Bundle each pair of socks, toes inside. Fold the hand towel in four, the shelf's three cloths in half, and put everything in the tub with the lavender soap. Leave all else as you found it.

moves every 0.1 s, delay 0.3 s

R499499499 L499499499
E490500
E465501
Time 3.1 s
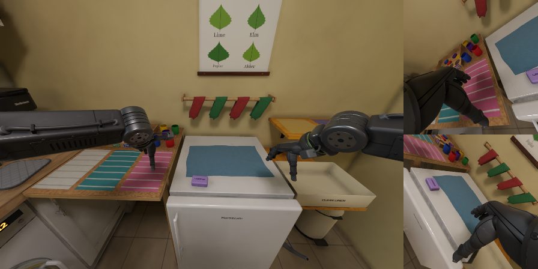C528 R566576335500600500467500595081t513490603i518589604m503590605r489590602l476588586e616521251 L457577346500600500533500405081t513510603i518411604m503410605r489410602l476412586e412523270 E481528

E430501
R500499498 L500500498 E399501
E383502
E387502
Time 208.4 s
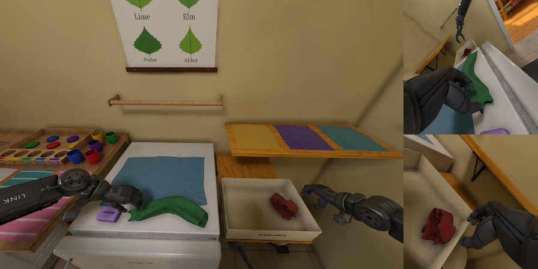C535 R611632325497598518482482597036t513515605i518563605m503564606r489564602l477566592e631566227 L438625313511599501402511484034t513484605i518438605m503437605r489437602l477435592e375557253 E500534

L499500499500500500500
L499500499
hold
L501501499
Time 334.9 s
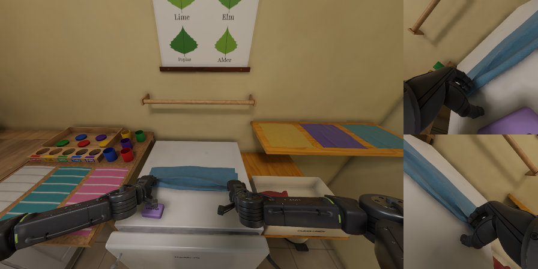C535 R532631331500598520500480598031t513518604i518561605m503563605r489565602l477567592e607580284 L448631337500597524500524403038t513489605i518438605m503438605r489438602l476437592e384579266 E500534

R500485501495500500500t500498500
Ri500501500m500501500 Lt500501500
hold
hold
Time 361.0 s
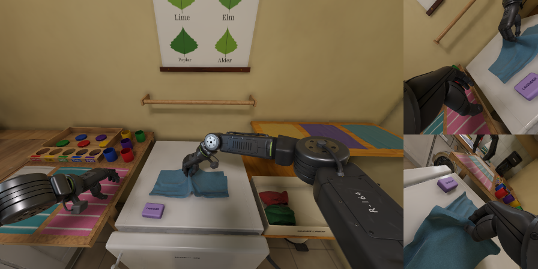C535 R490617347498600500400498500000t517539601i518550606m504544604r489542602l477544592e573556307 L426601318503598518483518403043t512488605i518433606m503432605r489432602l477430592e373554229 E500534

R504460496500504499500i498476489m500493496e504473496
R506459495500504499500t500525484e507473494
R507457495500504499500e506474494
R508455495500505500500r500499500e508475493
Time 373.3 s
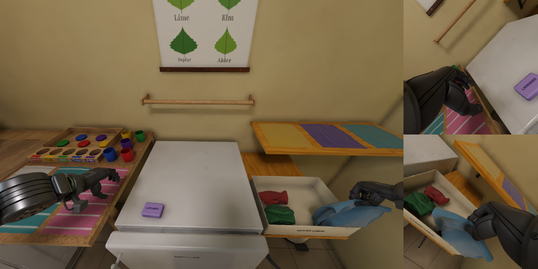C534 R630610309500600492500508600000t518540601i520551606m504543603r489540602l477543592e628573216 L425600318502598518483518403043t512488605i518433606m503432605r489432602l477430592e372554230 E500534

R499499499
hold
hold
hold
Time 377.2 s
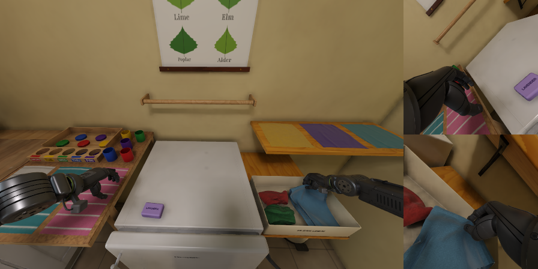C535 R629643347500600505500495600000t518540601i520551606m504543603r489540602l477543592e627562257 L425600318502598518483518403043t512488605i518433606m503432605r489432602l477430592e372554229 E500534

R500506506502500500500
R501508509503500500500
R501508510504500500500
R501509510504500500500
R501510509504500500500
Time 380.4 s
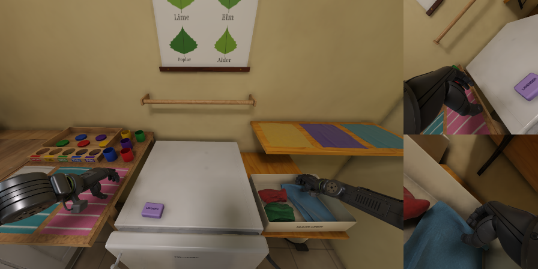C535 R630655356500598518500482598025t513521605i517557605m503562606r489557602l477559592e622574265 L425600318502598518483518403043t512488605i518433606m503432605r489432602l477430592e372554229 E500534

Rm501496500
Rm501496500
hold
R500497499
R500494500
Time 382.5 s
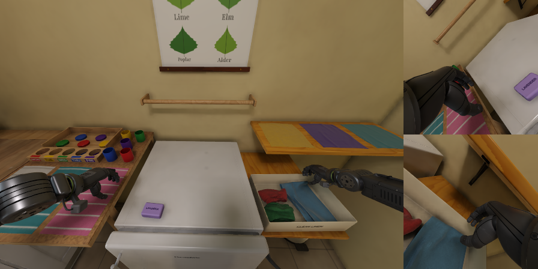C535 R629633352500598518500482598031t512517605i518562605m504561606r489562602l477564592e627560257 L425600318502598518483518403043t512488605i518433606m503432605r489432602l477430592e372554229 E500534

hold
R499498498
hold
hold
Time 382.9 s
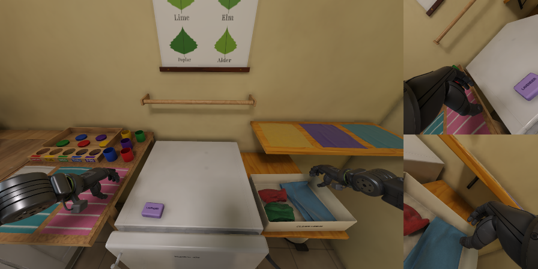C534 R627624344500598518500482598036t512515605i518563605m504564606r489564602l476565592e630559244 L425600318502598518483518403043t512488605i518433606m503432605r489432602l477430592e372554230 E500534

hold
hold
R488489496499499500500t500499500i500501500m500501500r500501500l500501500 L508506498498499500500t501503500i500496500m500497500r500497500l500497500
R476480494498499500500t500498500i500502500m500502500r500502500l500502500 L517514497496499500500i500497500m500498500r500498500l500498500
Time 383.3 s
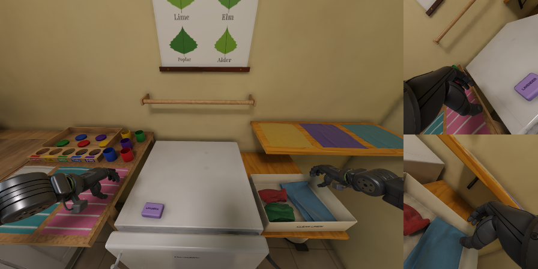C535 R627624344500598518500482598036t512515605i518563605m504564606r489564602l476565592e630559243 L425600318502598518483518403043t512488605i518433606m503432605r489432602l477430592e372554229 E500534

R466472492497498500500i500502500 L524519495495498500500t500506500i500494500m500495500r500494500l501497500
R463471492i500502500l500502500 L526521495494498500500t500502500i500498500m500498500r500498500l500498500
R463472491497498499500t500498500i500502500m500502500r500502500l500502500 L525520496494498500500t500506500i500494500m500494500r500494500l500494499
R463473492497498499500i500502500 L525519498494498501500t500503500i500497500m500497500r500497500l500497499
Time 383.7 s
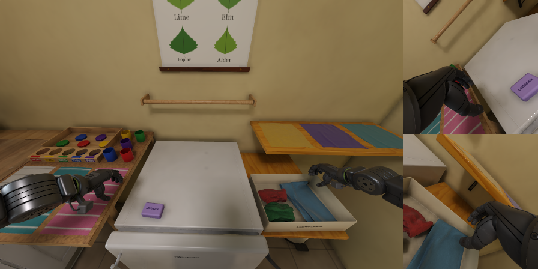C535 R623620342499599516500484599038t512514605i518564605m504565606r489565602l476567592e631559242 L428603318502599516484516403048t513491605i518430606m503430605r489430602l477428592e372555232 E500534

R463475492497498500500t501497500i500502500m500502500r500502500l501502500 L524519498494498501500t500507500i500493500m500493500r500493500l500494498
R462477493497499500500i500502500 L523518497495498501500t500504500i500497500m500497500r500497500l500498499
R461478493497499500500t500497500i500503500m500502499r500503500l500502500 L522517497496498500500t500505500i500496500m500495500r500496500l500497499
R460479493497500500500t500498500l500502500 L522516498497499500500t500503500r500497499l500498499
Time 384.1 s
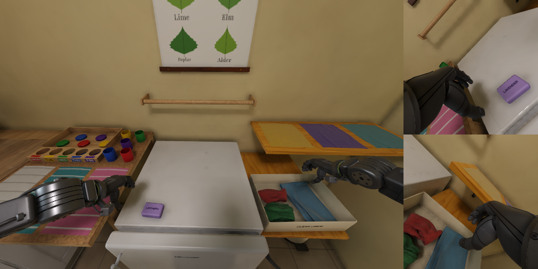C535 R611611340500599513497487599042t512512605i518567605m504567606r489567602l476569592e631559240 L437610316501600509486509401058t512496605i518425606m503425605r489425603l477423591e373560242 E500534

R458480492t500497500i500503500m500503500r500503500l500503500 L523516499498499500500i500498500
R457481493498501500500 L523515500498499500500t500501500
R457482493498501500500t500497500i500503500m500503500r500503500l500503500 L522515500498499500500m500499500e512514527
R458483494498502500500m500503500 L520515500498499500500t500501500i500499500r500499500l499497499
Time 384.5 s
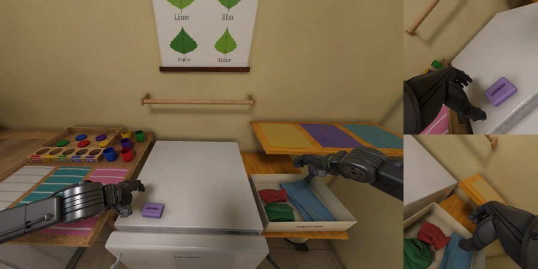C535 R598604338500600510497490599047t513509605i518569605m504569605r489570602l477572592e631557242 L445616316501600504488504401068t512501605i518420606m503420605r489420602l477420590e375565252 E500534

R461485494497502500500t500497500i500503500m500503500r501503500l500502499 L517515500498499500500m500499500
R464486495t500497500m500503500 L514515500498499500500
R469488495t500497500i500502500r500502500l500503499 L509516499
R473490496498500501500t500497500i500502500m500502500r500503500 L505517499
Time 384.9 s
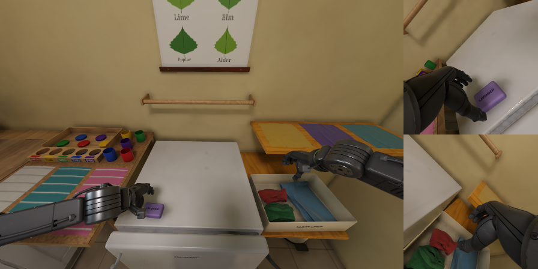C535 R583598336501600507499493600053t513507605i518572605m503572605r489573602l477575592e630555247 L452621316501600501489501401071t512502605i518419606m503419605r489419602l477420590e379571261 E500534

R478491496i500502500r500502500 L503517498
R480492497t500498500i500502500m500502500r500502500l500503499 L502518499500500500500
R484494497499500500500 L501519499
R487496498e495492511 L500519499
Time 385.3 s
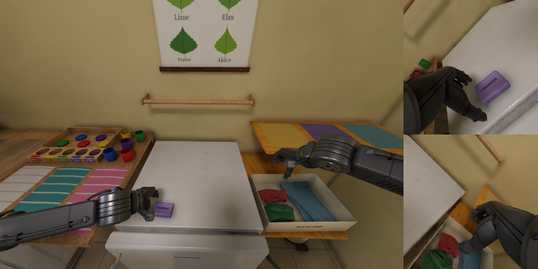C535 R573595334500600505500495600059t513503605i518575605m503575605r490576602l477576591e628553254 L455627316500600500490500400071t512503605i518419606m503419605r489418602l476418589e382575265 E500534

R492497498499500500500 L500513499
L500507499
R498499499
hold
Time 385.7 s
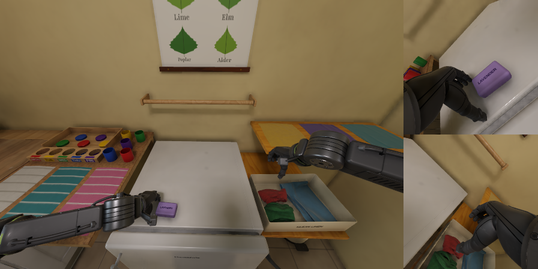C535 R568593334500600504500496600062t512502605i518576605m503577605r490577602l477578590e626551259 L456633316500600500490500400071t512503605i518419606m503419605r489418602l476418589e383578265 E500534

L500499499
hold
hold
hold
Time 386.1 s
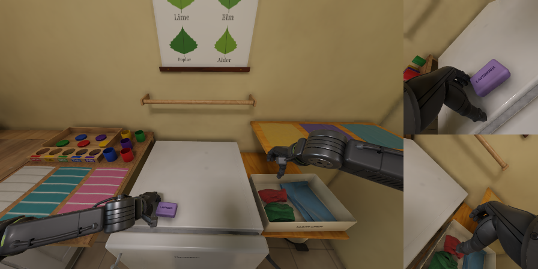C535 R567593334500600503500497600062t512502605i518576605m503577605r490577602l477578590e626549260 L456634316500600500490500400071t512503605i518419606m503419605r489418602l476418589e383579265 E500534

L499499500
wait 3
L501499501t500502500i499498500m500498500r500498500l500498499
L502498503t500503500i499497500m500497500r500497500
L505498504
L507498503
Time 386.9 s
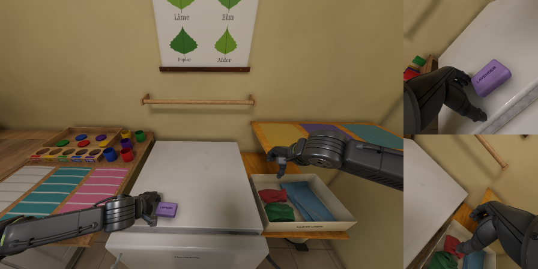C535 R567593334500600503500497600062t512502605i518576605m503577605r490577602l477578590e626549260 L455634316500600500490500400071t512503605i518419606m503419605r489418602l476418589e383578265 E500534

L510499501
L512499500
L516500499t500498501i500499500
L520500498t500492502i500501501m500502500r501501500
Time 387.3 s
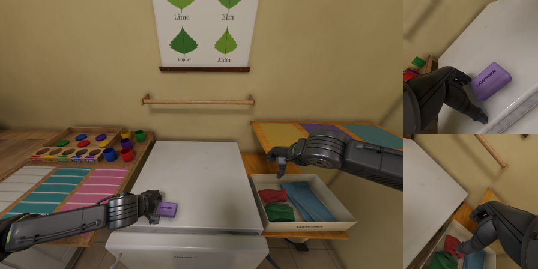C535 R567593334500600503500497600062t512502605i518576605m503577605r490577602l477578590e626549260 L457633318500600500490500400077t512506605i517416606m503416605r489415602l476416588e384579267 E500534

L524501497t500499500i501500500m500499500
L525502497t500496501i500501500m500501500e519511520
L519501497t500490501i500504501m500503500
Lt501484502i500508502m500506500
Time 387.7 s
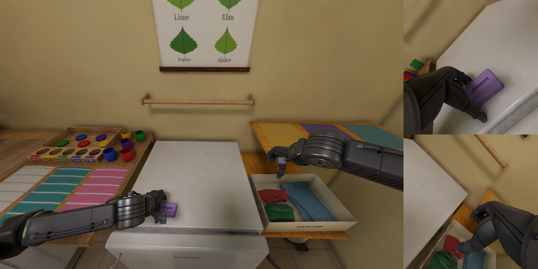C535 R567593334500600503500497600062t512502605i518576605m503577605r490577602l477578590e626549260 L463634318500600500490500400073t512502606i517416606m503417605r489416602l476416588e387582271 E500534

Lt500506498i500499499m500499499
Lm500497500
hold
hold
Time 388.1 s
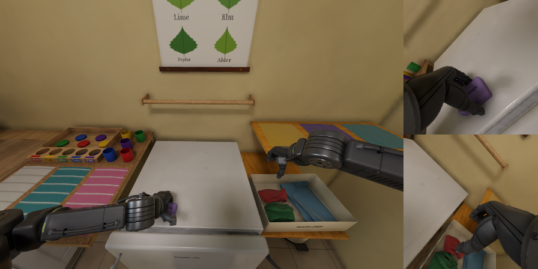C535 R567593334500600503500497600062t512502605i518576605m503577605r490577602l477578590e626549260 L468634317500600500490500400058t513491607i518421607m503420605r490416602l476416588e392585276 E500534

R500499499 Lt500496500i500498499m500505500r500506500l500504502
Li500498499m500505500
Lt500495500i500497498m500505500r500506500l500504502
Lt500496500i500496498m500505500r500506500l501504502
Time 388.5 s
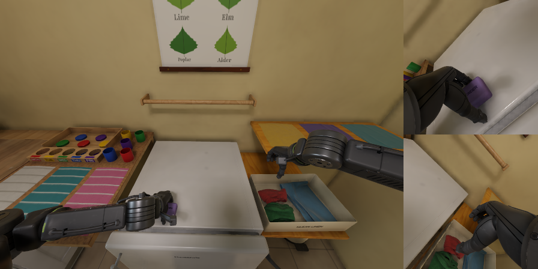C535 R567593334500600503500497600062t512502605i518576605m503577605r490577602l477578590e626549260 L468634317500600500490500400073t512504604i517420607m503417605r490417602l476417588e392585276 E500534

Lt500496500i500496498m500505500r500506500l501504502
L500500499t500496500m500505500r500506500l500504501
Lt500496500i501492498m500505500r500505500l500504501
Lt500496500m500505500r500505500l500505500
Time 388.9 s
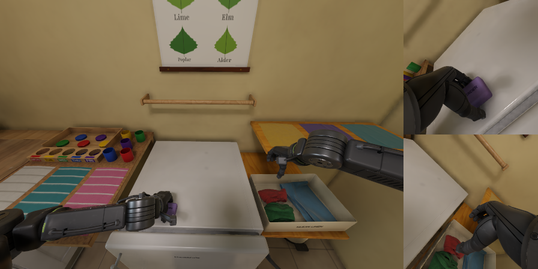C535 R567593334500600503500497600062t512502605i518576605m503577605r490577602l477578590e626549260 L468634317500600500490500400063t512498605i517421607m503424605r490426602l477422591e392585276 E500534

Lt500496500m500505500r499505500l500502499
Lt500496500m500505500r499505500l499500499
Lt500496500i500499500m500505500r500505500
Lt500496500m500505500r500505500l499502499
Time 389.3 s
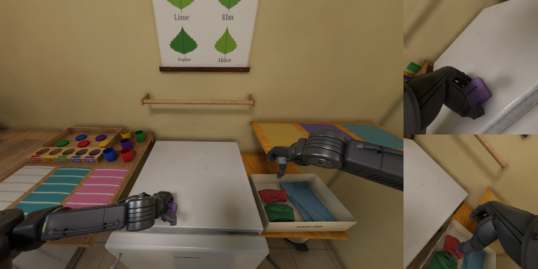C535 R567593334500600503500497600062t512502605i518576605m503577605r490577602l477578590e626549260 L469634317500600500490500400059t512493605i518414605m503430605r490432602l478430593e392585276 E500534

Lt500501500m500505500r500499500l500504500
Lt500496500i500502501m500501500r500493500l500497500
Lt500488499i499505501m500502499
Lt501480497i499509502m500503498
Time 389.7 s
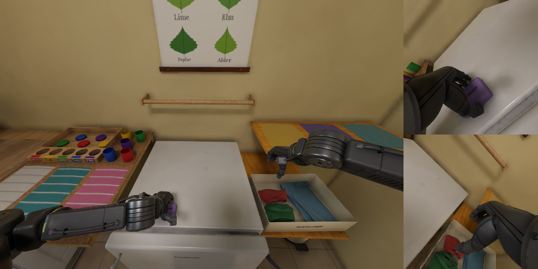C535 R567593334500600503500497600062t512502605i518576605m503577605r490577602l477578590e626549260 L469634317500600500490500400055t513492605i518413605m503434606r489435602l477431592e392585276 E500534

Lm500505498r500499500
Li500507501m501511498r500503500l500502500
Lt499489498m501515497
Li500503500
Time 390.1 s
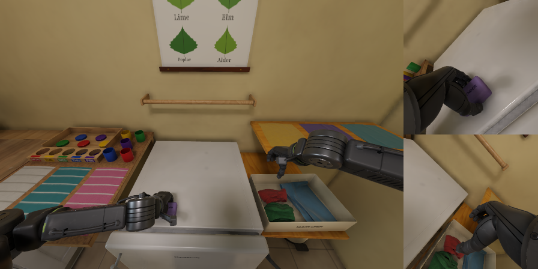C535 R567593334500600503500497600062t512502605i518576605m503577605r490577602l477578590e626549260 L469634317500600500490500400048t514486604i517420607m503431606r489429602l477427592e392585276 E500534

Lt498487498m501516497r500503500l500501500
Li500501500m501515497
L499499499
L499495499
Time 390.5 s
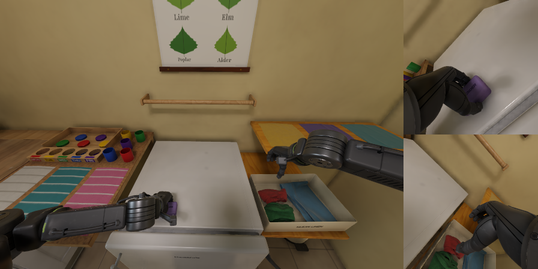C535 R567593334500600503500497600062t512502605i518576605m503577605r490577602l477578590e626549260 L469634317500600500490500400045t514486604i517426607m503431606r489431602l477429592e392585276 E500534

L498491500e499490504
L497486500e499486505
L496485500e496483504
L493483501500501500500t497484497m501513497e493480501
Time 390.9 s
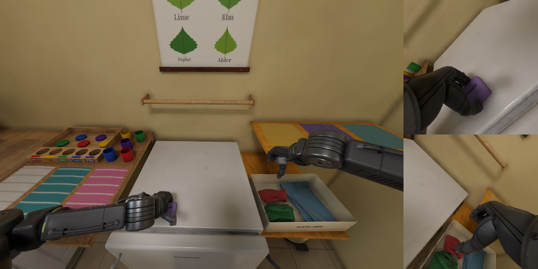C535 R567593334500600503500497600062t512502605i518576605m503577605r490577602l477578590e626549260 L468633317500600500490500400045t514486604i517426607m503432606r489432602l477430592e392585276 E500534

L489483501500503500500e490477497
L483482502500505500500e486475490
L477482502500506500500
L469482502500506500500
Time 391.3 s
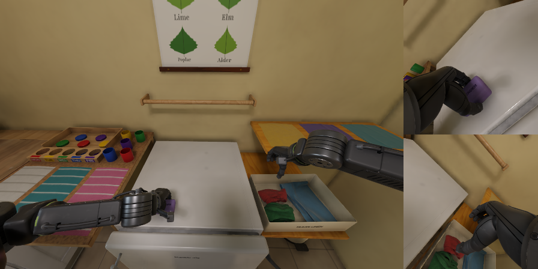C535 R567593334500600503500497600062t512502605i518576605m503577605r490577602l477578590e626550260 L467629317500600500490500401045t513486604i517426607m503432606r489432602l477430592e390580277 E500534

L463481502500506500500
L457481503500505500500
L451480504501505500500
L446480505500505500500
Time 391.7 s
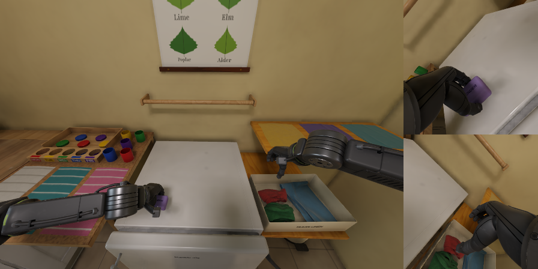C535 R567593334500600503500497600062t512502605i518576605m503577605r490577602l477578590e626550259 L457622318500600499482500402045t513486604i517426607m503432606r489432602l477430592e382570268 E500534

L445480505501505500500
L459485503500504500500
hold
hold
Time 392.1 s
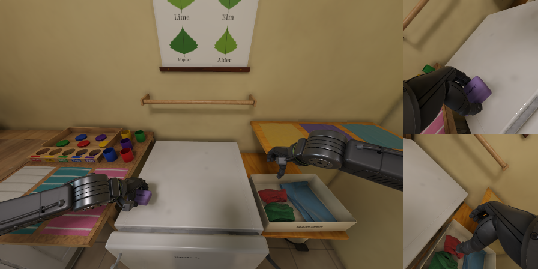C535 R567593334500600503500497600062t512502605i518576605m503577605r490577602l477578590e626550260 L443617320500600500477500403045t513486604i517426607m503432606r489432602l477430592e376564256 E500534

hold
hold
hold
hold
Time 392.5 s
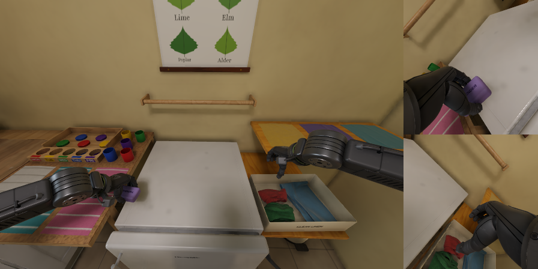C535 R567593334500600503500497600062t512502605i518576605m503577605r490577602l477578590e626550260 L435614321500600500474500403045t513486604i517426607m503432606r489432602l477430592e374561247 E500534

hold
L500500499
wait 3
E498501
E484507
E456518
E421532
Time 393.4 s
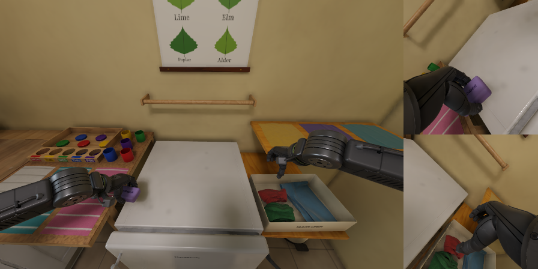C535 R567593334500600503500497600062t512502605i518576605m503577605r490577602l477578590e626550260 L435614321500600500474500403045t513486604i517426607m503432606r489432602l477430592e374561247 E500534

E389544
E367553
E358557
E364554
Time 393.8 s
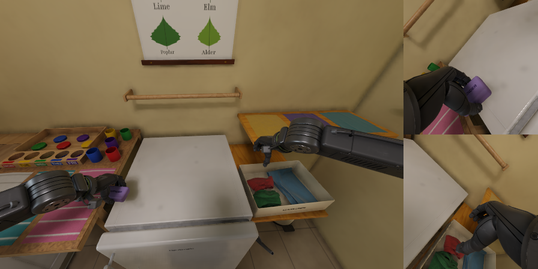C538 R552591342500600503486497599062t512502605i518576605m503577605r490577602l477578590e620548277 L423613311500600500488500401045t513486604i517426607m503432606r489432602l477430592e372560230 E492538

L501500499 E383547
E415534
hold
hold
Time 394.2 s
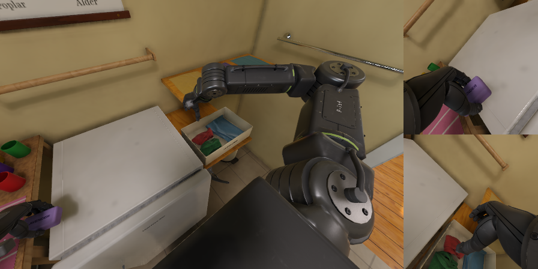C552 R475586353498600502430497572062t512502605i518576605m503577605r490577602l477578590e569543341 L389608251500600500549500413045t513486604i517426607m503432606r489432602l477430592e397554156 E456552

hold
hold
hold
hold
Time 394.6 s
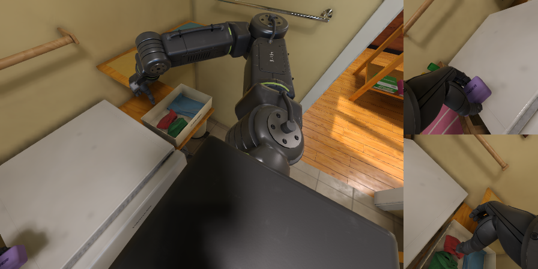C557 R449585345497600502416497554062t512502605i518576605m503577605r490577602l477578590e543542354 L388606227500600500567500426045t513486604i517426607m503432606r489432602l477430592e416553136 E443557

hold
E505497
E527484
E559465
E592446
E612434
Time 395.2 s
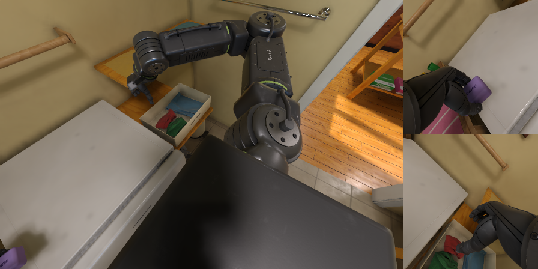C557 R449585345497600502416497555062t512502605i518576605m503577605r490577602l477578590e543542354 L388607228500600500567500426045t513486604i517426607m503432606r489432602l477430592e416553136 E443557

E614433
E595444
E562464
hold
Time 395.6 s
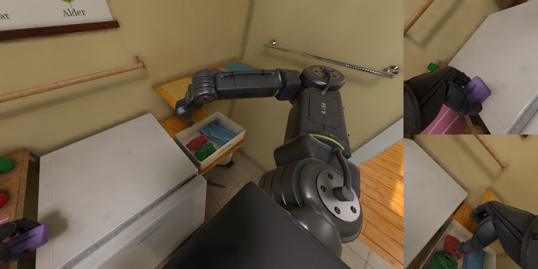C545 R493589354498600503441497581062t512502605i518576605m503577605r490577602l477578590e584546328 L393611266500600500536500407045t513486604i517426607m503432606r489432602l477430592e387557170 E464545

hold
hold
hold
hold
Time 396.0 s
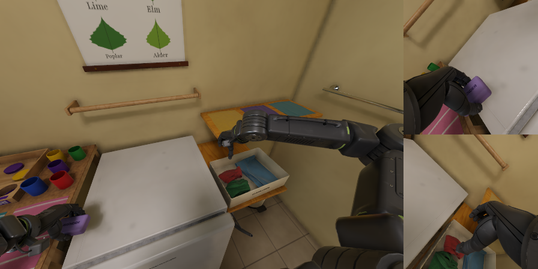C536 R526592350499600503465497594062t512502605i518576605m503577605r490577602l477578590e607549301 L407614292500600500510500400045t513486604i517426607m503432606r489432602l477430592e375560201 E480536

hold
L501498499
R501495499e499496501 L501494499e500496500
R501488499e499489501 L501487499e500488500
R501478499e499479501 L500478499e500479501
R500470499e499471501 L500470499e500471501
